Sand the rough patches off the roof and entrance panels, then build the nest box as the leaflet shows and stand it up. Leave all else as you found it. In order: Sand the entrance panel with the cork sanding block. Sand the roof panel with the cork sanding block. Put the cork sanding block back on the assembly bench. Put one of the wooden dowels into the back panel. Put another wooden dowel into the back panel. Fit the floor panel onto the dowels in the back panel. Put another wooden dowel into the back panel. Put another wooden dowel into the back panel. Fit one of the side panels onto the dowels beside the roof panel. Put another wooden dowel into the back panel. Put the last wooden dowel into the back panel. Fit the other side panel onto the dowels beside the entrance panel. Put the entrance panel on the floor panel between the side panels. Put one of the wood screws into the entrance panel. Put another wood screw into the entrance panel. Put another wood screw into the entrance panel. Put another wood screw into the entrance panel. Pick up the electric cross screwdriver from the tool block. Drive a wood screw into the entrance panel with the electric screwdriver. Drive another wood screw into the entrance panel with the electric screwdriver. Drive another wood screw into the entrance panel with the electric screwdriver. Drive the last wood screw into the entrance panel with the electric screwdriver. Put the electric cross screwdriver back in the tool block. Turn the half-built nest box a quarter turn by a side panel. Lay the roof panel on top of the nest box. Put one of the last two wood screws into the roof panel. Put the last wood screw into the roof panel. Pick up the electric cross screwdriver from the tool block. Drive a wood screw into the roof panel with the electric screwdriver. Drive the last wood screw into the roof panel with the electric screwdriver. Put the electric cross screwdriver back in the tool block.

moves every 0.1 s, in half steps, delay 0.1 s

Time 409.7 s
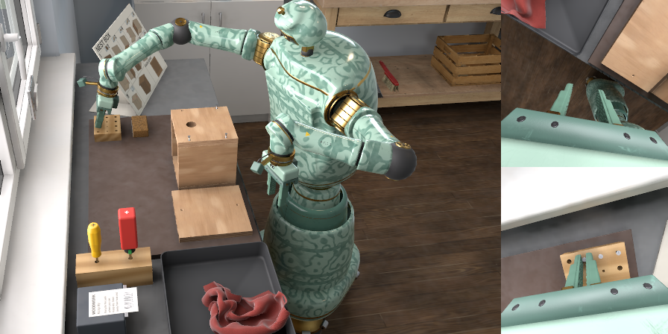C536 R391787690473596494479500598006e457717743 L538755566500600500450500587044e609708552

hold
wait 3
R502498501
hold
hold
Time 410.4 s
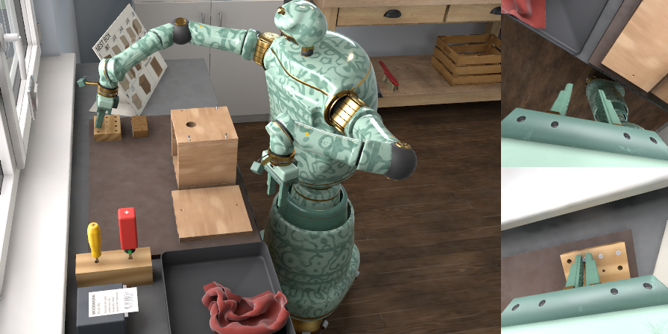C536 R391787690473596494479500598006e457717743 L538755566500600500450500587044e609708552

hold
hold
hold
hold
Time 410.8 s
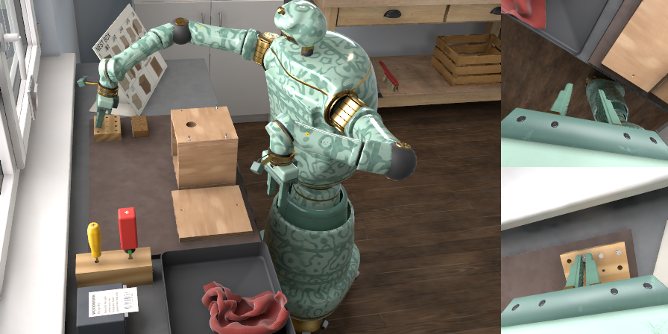C536 R391787690473596494479500598006e457717743 L538755566500600500450500587044e609708552

hold
R502482501
R502466501
R502456501
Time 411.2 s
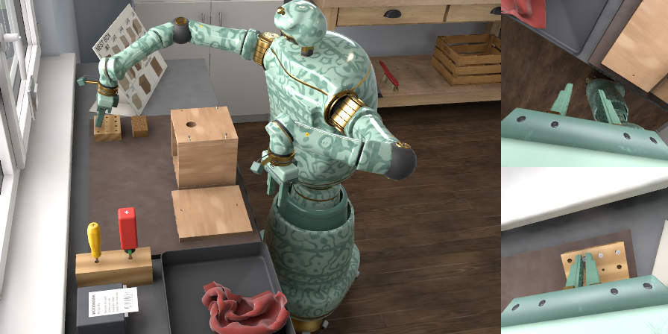C536 R391785690473596494479500598006e457716743 L538755566500600500450500587044e609708552

R507456500
R526440492e507464511
R551424481e513446517
R576422473
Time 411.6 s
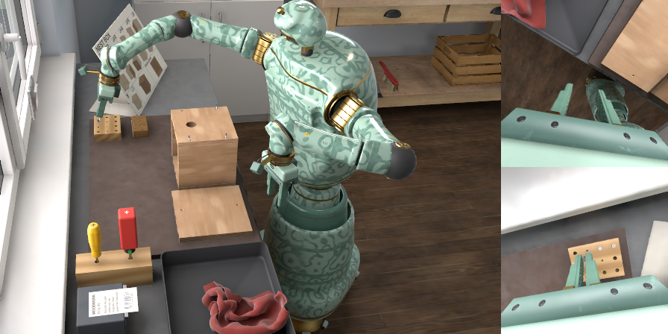C536 R396772688472596494479500598006e459708746 L538755566500600500450500587044e609708552

R594434467
R600440464
R602442465500498496500
R603440464
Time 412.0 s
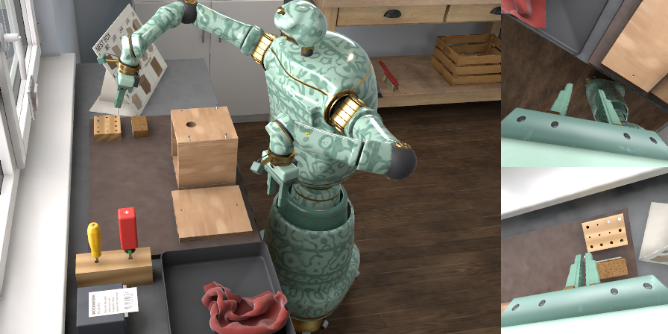C536 R416758681472596494478500598006e463698750 L538755566500600500450500587044e609708552

R603440464
R603440464
R602442465
R603442464
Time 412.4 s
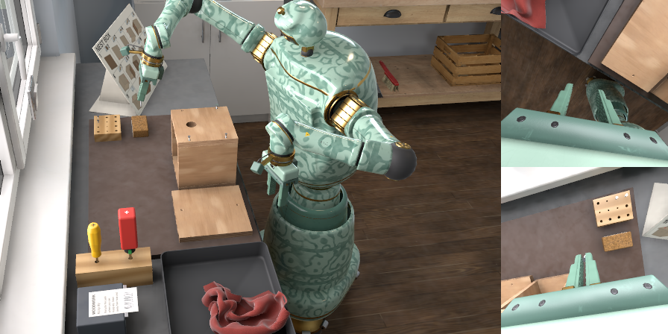C536 R436746673473596494478500598006e467687748 L538755566500600500450500587044e609708552

R606440463
R606440463
R602448465e528456465
R587490471e513478466
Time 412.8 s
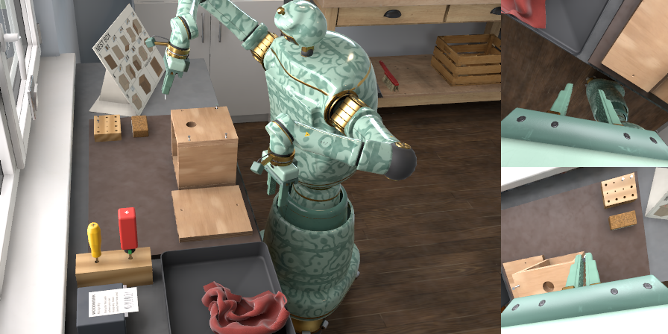C536 R457734665472596494478500598006e473676742 L539755566500600500450500587044e609708552

R566532474
R537536485
hold
R503500502
